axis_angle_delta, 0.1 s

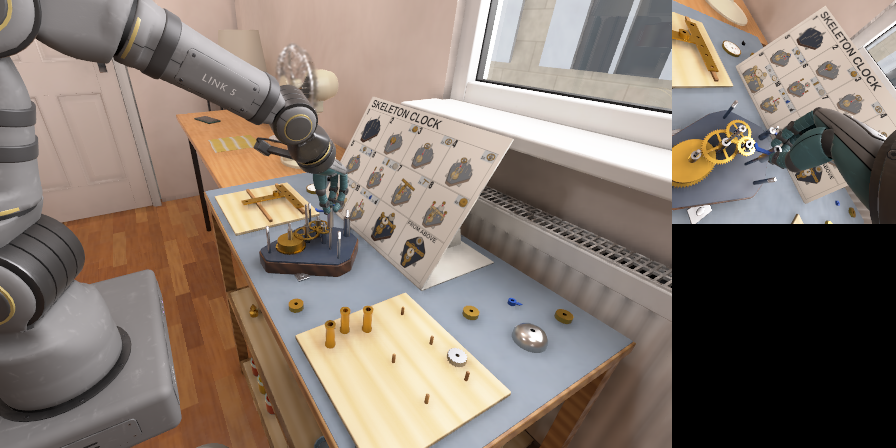R 495 86 127, 0 0 -100, 92 39 0, 5, tips 13 30 105, 20 48 106, 5 46 105. Base. Camera 220 -437 428, 42 76 -50, 88 -48 1

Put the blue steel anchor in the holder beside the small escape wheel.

position: 0.0 0.0 -0.4; rotation: -0.03 -0.01 -1.00 1.0; gripper: 0.0; thumb: 0.1 0.4 -0.1; index: -0.1 -0.3 -0.1; middle: 0.0 -0.1 0.0
